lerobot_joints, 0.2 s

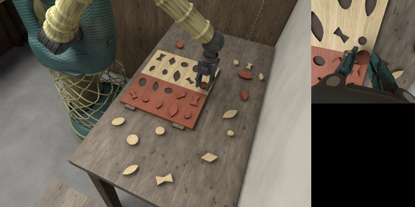R joints 144 -2 17 98 -12 -47 114, 760 -50 74, 1 0 -100, 100 -2 1, 37. Torso joints 476. Base. Camera 906 -813 852, -29 55 -78, 88 47 0
{"j1.pos": 143.7, "j2.pos": -2.0, "j3.pos": 17.2, "j4.pos": 97.5, "j5.pos": -11.6, "j6.pos": -46.9, "j7.pos": 114.4, "grip.pos": 33, "t1.pos": 476.4, "forward.pos": 0.0, "left.pos": 0.0, "turn_left.pos": 0.0}

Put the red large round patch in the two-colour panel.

{"j1.pos": 147.9, "j2.pos": -0.3, "j3.pos": 16.3, "j4.pos": 104.9, "j5.pos": -12.0, "j6.pos": -44.4, "j7.pos": 113.0, "grip.pos": 0, "t1.pos": 476.3, "forward.pos": 0.2, "left.pos": 0.0, "turn_left.pos": 0.0}
